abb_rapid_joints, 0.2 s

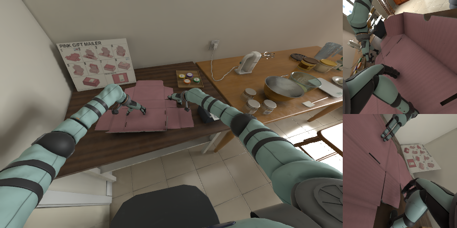R joints 59 32 -48 51 90 -34 -41, 687 -158 5, 34 0 -94, 57 80 21, 29, tips 13 10 91, 13 68 91, 5 37 63. L joints 65 25 -43 52 96 -81 -40, 610 100 23, 11 19 -97, -6 98 19, 81, tips 13 11 103, 18 -89 104, 4 -90 105. Torso joints 215. Base. Head -11 43. Camera 152 -16 581, 60 -14 -79, -19 -98 3
T_ROB_R: MoveAbsJ [58.9,31.9,-48.2,50.9,89.8,-33.8,-40.6], vmax, fine, tool0;
T_ROB_R: g_MoveTo 29.4;
T_ROB_R: Set_thumb [13.2,10.5,90.6];
T_ROB_R: Set_index [13.2,68.1,91.1];
T_ROB_R: Set_middle [5.3,36.9,62.5];
T_ROB_L: MoveAbsJ [65.1,24.7,-43.5,52.4,96.2,-80.6,-40.0], vmax, fine, tool0;
T_ROB_L: g_MoveTo 80.6;
T_ROB_L: Set_thumb [12.7,10.7,103.2];
T_ROB_L: Set_index [17.7,-88.9,103.7];
T_ROB_L: Set_middle [3.7,-89.7,105.4];
Set_torso [215.5];
Set_base [0.0,0.0,0.0];
Set_head [-11.0,43.4];

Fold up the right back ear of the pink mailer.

T_ROB_R: MoveAbsJ [59.4,30.3,-47.9,48.4,90.5,-33.6,-42.4], vmax, fine, tool0;
T_ROB_R: g_MoveTo 29.0;
T_ROB_R: Set_thumb [13.5,10.7,89.7];
T_ROB_R: Set_index [13.2,68.0,91.5];
T_ROB_R: Set_middle [5.3,36.9,61.8];
T_ROB_L: MoveAbsJ [66.0,23.0,-45.0,48.6,95.1,-81.4,-40.5], vmax, fine, tool0;
T_ROB_L: Set_thumb [12.7,10.3,103.3];
T_ROB_L: Set_middle [8.3,-89.6,106.9];
Set_torso [214.4];
Set_base [-0.1,0.1,0.0];
Set_head [-10.8,43.4];
